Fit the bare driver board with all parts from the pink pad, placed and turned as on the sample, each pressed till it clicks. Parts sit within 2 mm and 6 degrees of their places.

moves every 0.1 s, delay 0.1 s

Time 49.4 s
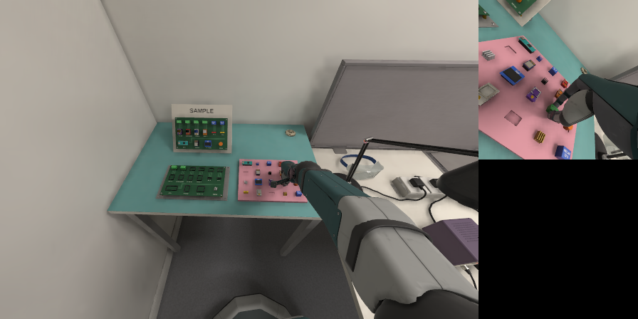C549 R546644341505600500505499600001t515535624i516557626m506544573e538547236 E583549

R500495500t501508498m500500497
R500487500i501492498m500500497
R498480501
R490478508501500501500m500500497
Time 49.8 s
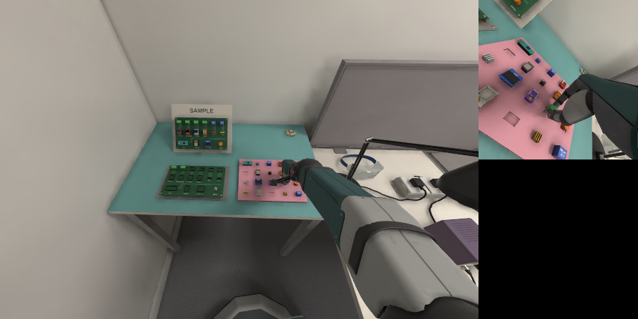C549 R546641340505600500505500600001t515535625i516558626m507544569e538546235 E583549

R481479517501500503500
R473487525501500504500m500500497
R467496529501500504500
R465500531501499504500
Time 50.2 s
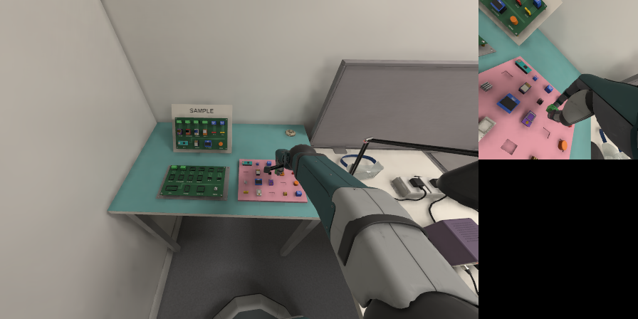C549 R538634349501600501505499600001t515535625i516558626m507544566e536547236 E583549

R464500531501499504500
R464500531502500504500
R466500530502500504500
R475500521
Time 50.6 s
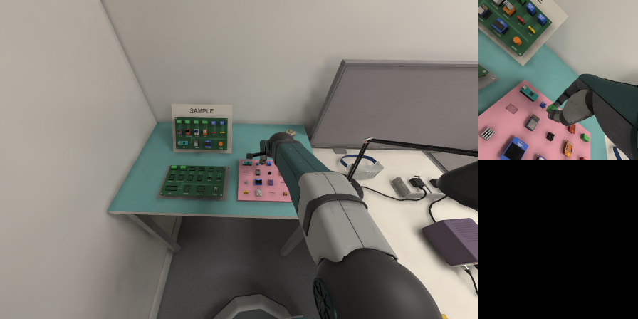C549 R523634362495600502504498600001t515535625i516558626m507544565e532555246 E583549

R486500511501499501500
R495499503
R498499501
R499500500
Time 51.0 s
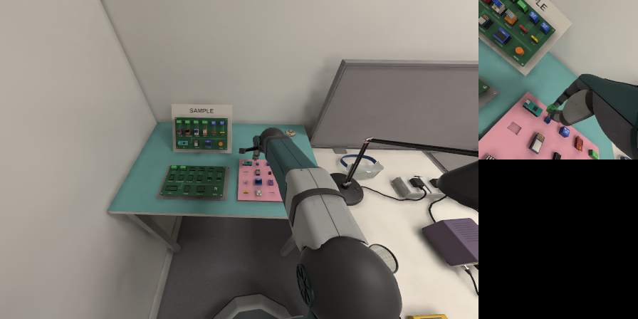C549 R518634366493600503503497600001t515535625i516558626m507544565e529560251 E583549

hold
hold
B494500500
B482500500
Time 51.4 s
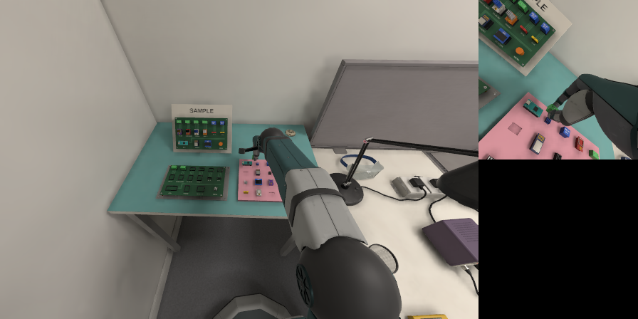C549 R518634366493600503503497600001t515535625i516558626m507544565e529560251 E583549

B469500500
B457500500
B448500500
B441500500
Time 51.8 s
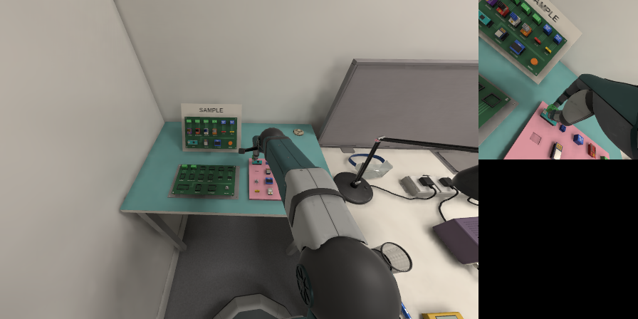C549 R517634366493600503503497600001t515535625i516558626m507544565e531560251 E583549

B436500500
B434500500
B434500500
B438500500
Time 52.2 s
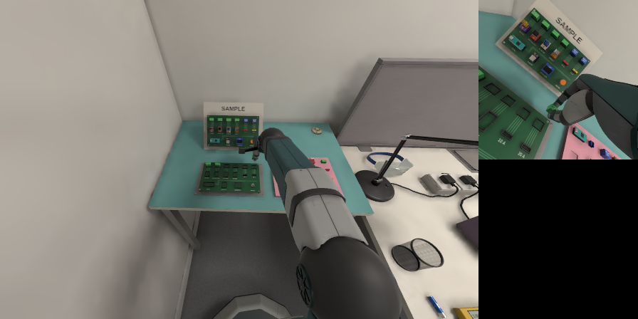C549 R518634366493600503503497600001t515535625i516558626m507544565e533560251 E583549

B445500499
B454500500
B464500500
B476500500
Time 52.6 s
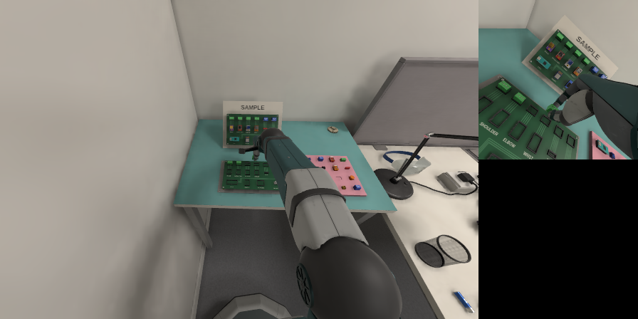C549 R518634367493600503503497600001t515535625i516558626m507544565e531560251 E583549

B489500500
hold
hold
hold
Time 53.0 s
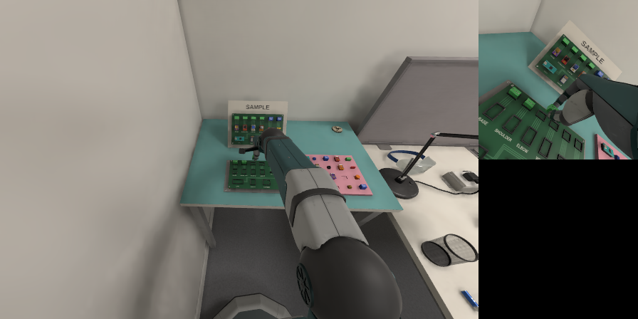C549 R518634366493600503503497600001t515535625i516558626m507544565e529560250 E583549

hold
hold
R498504499499500500500
R496508499498499500500
R497511500
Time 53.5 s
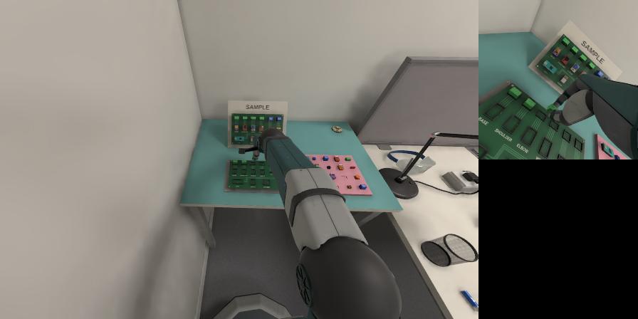C549 R517635366493600503503497600001t515535625i516558626m507544565e529560251 E583549

R499510500
R500507499
hold
R500501500
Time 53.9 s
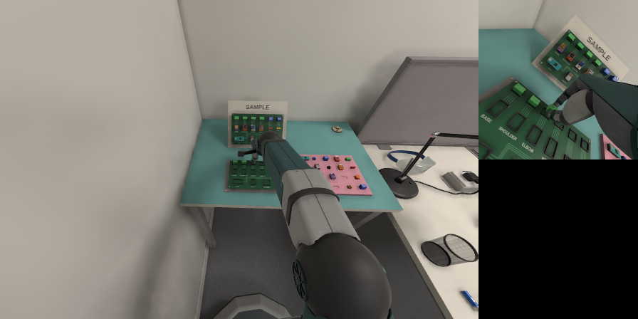C549 R517639366493600501502499600001t515535625i516558626m507544565e529561252 E583549

hold
hold
hold
R499503499503500501500
R499506497506500501500
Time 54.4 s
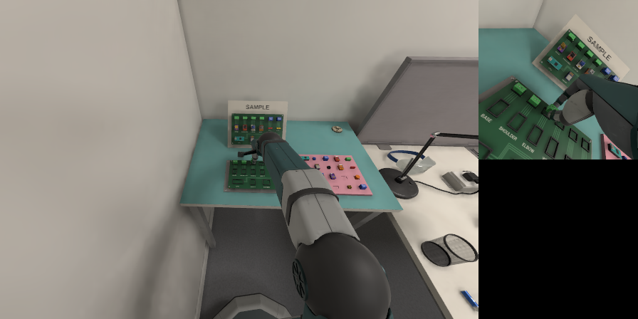C549 R517639366493600501502499600001t515535625i516558626m507544565e529562252 E583549

R500506497505500501500
R500504498
R500503500i501491497m500501499
R500501500500500500500
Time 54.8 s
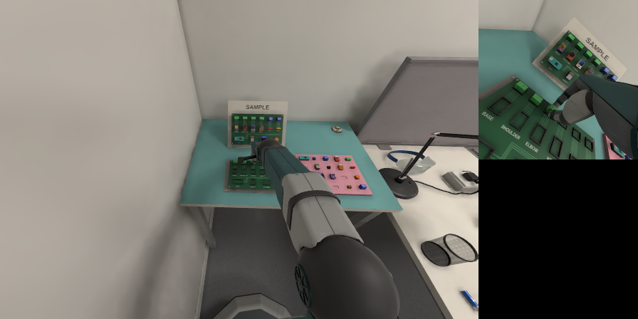C549 R516641366493599507503493600001t515535625i516558626m507544565e529560251 E583549

hold
hold
Rt500504499i501496499
Rt500501500i500501500
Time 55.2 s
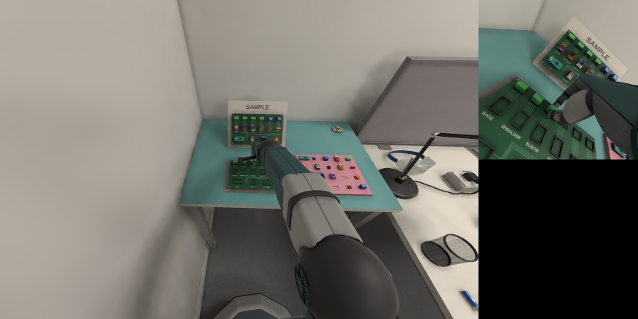C549 R516642366493599507503493600002t515535625i516557626m507545565e529560251 E583549

R500500500t500498500i500502500
Rt500496500i499504500
Rt500493499i499507499m500500502
Rt500495499i499506499m500498504
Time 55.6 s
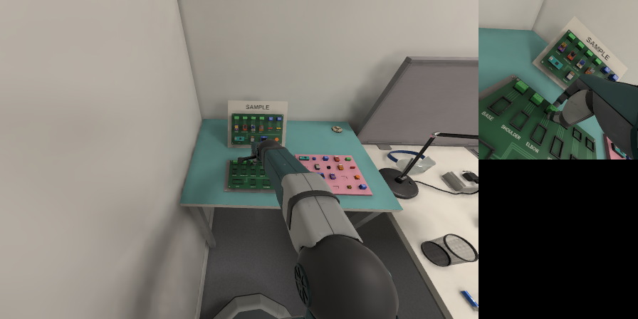C549 R516642366493599507503493600006t515532625i515560626m507545565e529560251 E583549

Rt500498500i500503500m500499503
Rt500501500m500498505
R500496499
R500489499m500499504
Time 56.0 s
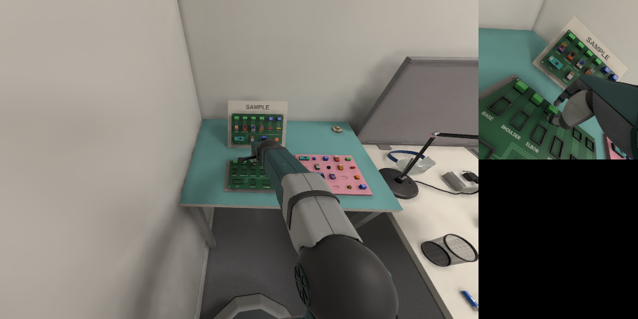C549 R516642366493599507503493600010t515529624i515565626m507543570e529560251 E583549

R499487496498501500500
R498491490494501501500m500501502
R498496488493502501500
R499499493
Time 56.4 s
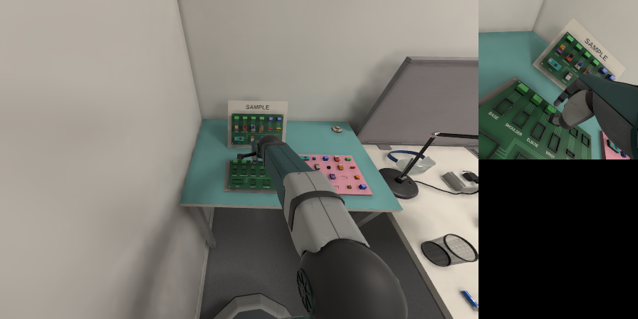C549 R516638363492600502504498600010t515529624i515565626m507543573e529558249 E583549

R500501498m499501501
hold
hold
hold
R500503499
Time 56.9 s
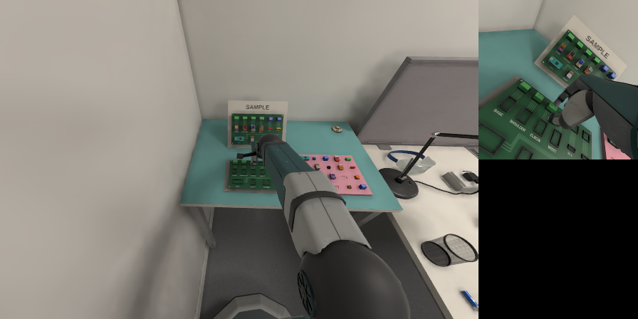C549 R516638362491600500505500600010t515529624i515565626m506544574e529558249 E583549

R500507498
R500512498
R500516497
R500519497
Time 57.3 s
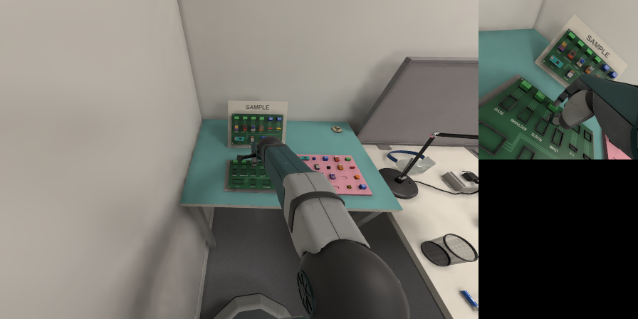C549 R516639362491600502505498600010t515529624i516565626m506544574e529558249 E583549

R500520496
R500520497i499499500
R500519497
R500509498
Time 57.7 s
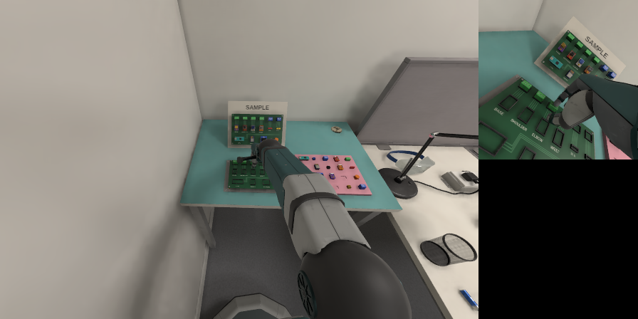C549 R516640363491599505505496600010t515529624i515564625m506544574e529558249 E583549

R500497499
R501488500
R500481500
R500485500
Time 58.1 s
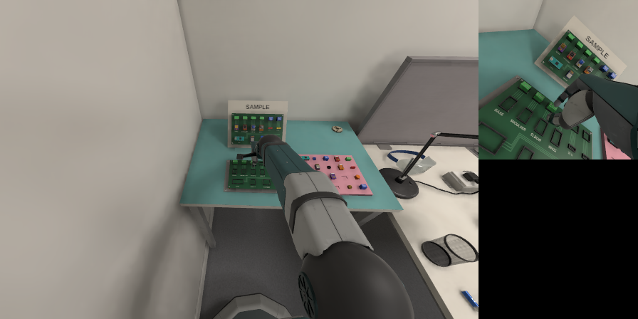C549 R516636361491600501505500600010t515529624i515564626m506544574e529557248 E583549

R500494500
hold
hold
hold
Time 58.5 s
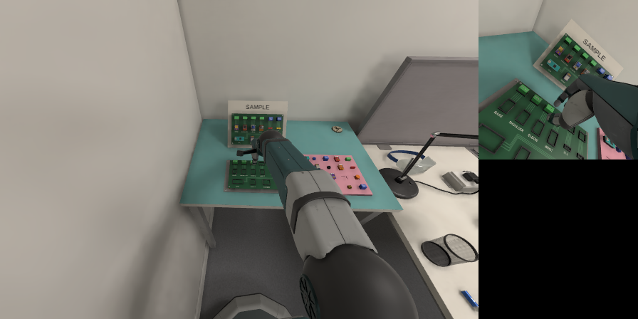C549 R516634362491600500505500600010t515529624i515564626m506544574e529557248 E583549

B506500500
B518500500
B531500500
B542500500
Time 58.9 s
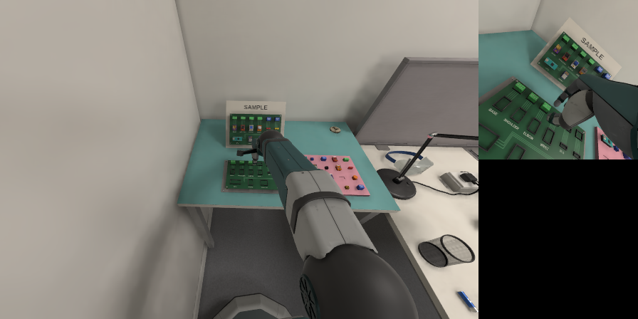C549 R516634362492600500505500600010t515529624i515564626m506544574e527557247 E583549

B552500501
B560500501
B565500500
B566500500
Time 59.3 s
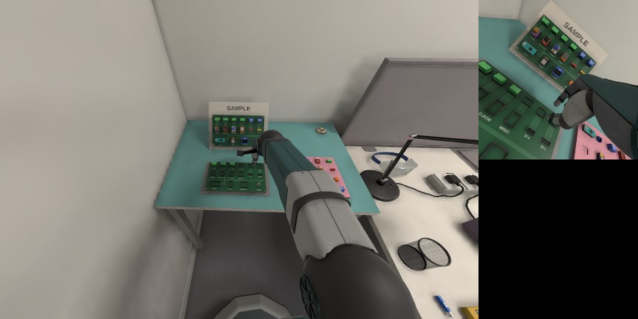C549 R516634362491600500505500600010t515529624i515564626m506544574e525557247 E583549

B565500501
B562500501
B556500500
B548500500
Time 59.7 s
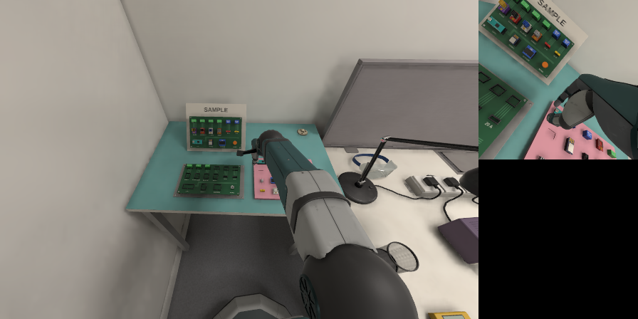C549 R516634362491600500505500600010t515529624i515564626m506544574e525557247 E583549

B537500500
B525500500
B512500500
hold
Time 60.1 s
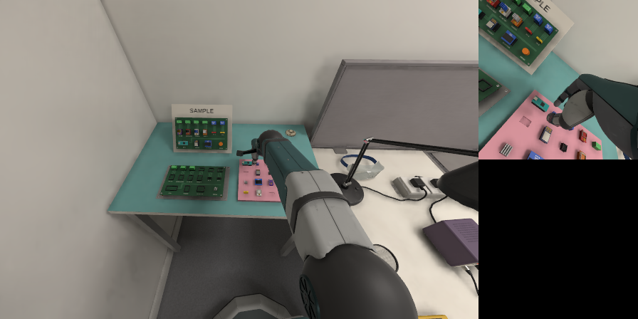C549 R515634362491600500505500600010t515529624i515564626m506544574e527557248 E583549

hold
hold
hold
R522500502500500498500t500499500i500501500
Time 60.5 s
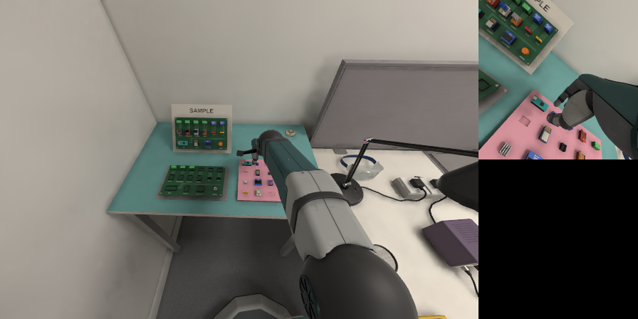C549 R516634362491600500505500600010t515529624i515564626m506544574e528557248 E583549

R544500504500500495500
R555500505500501494500
R555500505500501494500
R555500504500500494500
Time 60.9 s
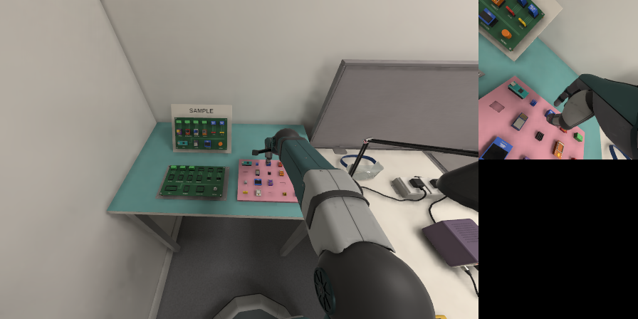C549 R533634363498600500505500600011t515529624i515565626m506544574e533557248 E583549

R556501505500500494500
R552506505500499494500
R545512504500499494500
R528514501499499496500
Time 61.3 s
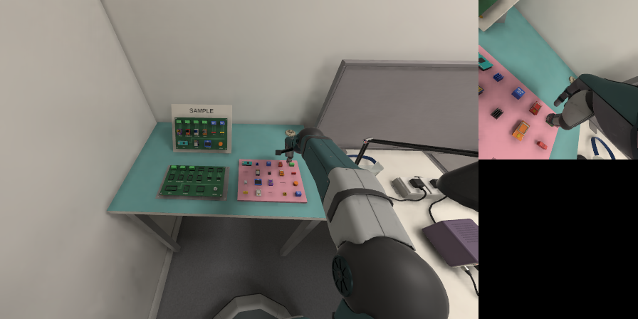C549 R555636365507600500505500600011t515529624i515565626m506544574e541560251 E583549

R512511500
R502507500
R501503500
hold
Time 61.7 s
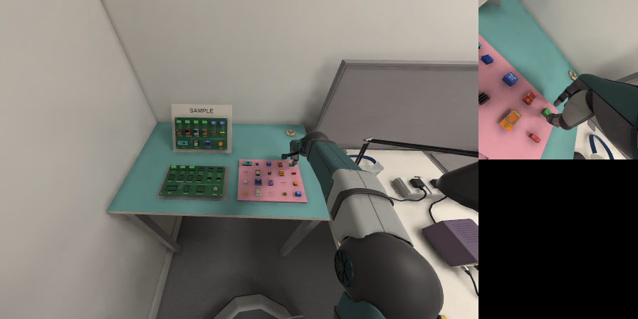C549 R560640365509600499504500600011t515529624i515565626m506544574e544563252 E583549

R500500499
hold
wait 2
R499506499
R499512498501500500500
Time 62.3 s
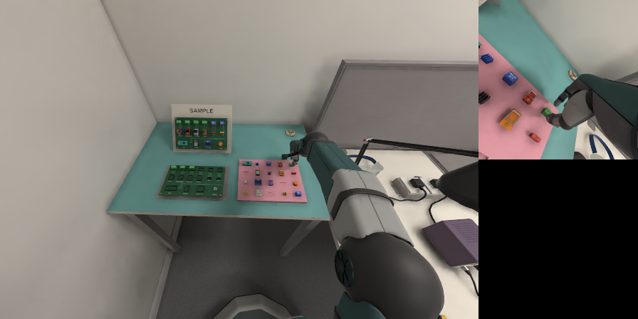C549 R560640365509600499504500600011t515529624i515565626m506544574e544563252 E583549

R499512498
R500506498
R500502499
hold
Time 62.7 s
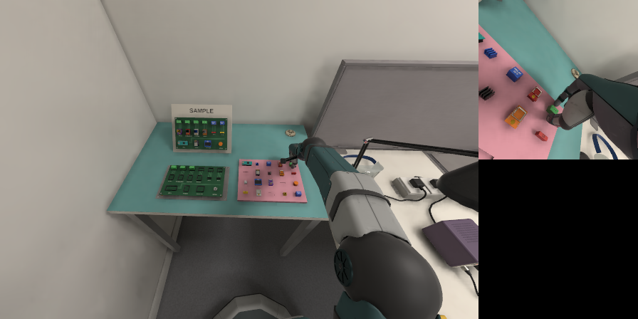C549 R560644364509600500504499600011t515529624i515565626m506544574e544563253 E583549

R500500500
hold
Rt500505500i500494500
hold
Ri500494500
Rt500504500i501494500
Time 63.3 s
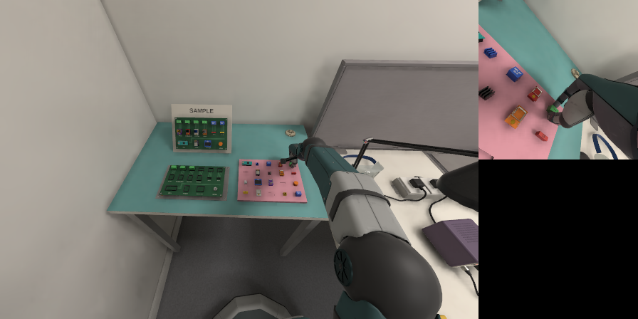C549 R560644364509600500504500600004t515533624i516560626m506544574e544563253 E583549

Rt500504500i501494500
Rt500501500i500497499
Rt501505498i501494497m500500498
Rt501507498i501493497m500500497
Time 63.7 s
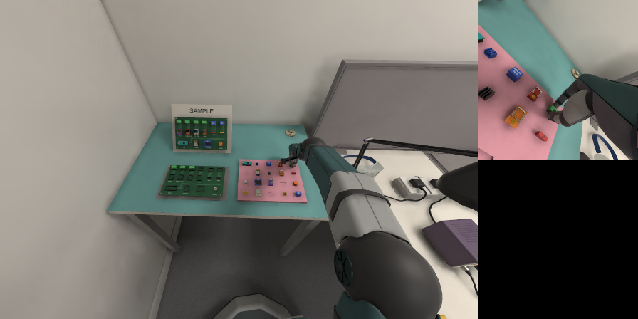C549 R560644364509600500504499600003t515533625i516557626m506544574e544563253 E583549

Rt501508498i501492498m500500497
R500497500i501493498m500500497
R500493500m500500497
R500487500m500500497
